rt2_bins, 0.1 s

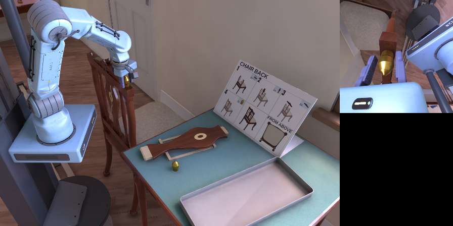R 355 127 981, -1 -1 -100, -55 -83 1, 44. Base. Camera 568 -906 1645, -1 78 -62, 100 1 0

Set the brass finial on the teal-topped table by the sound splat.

0 126 130 128 129 129 84 98 128 128 128
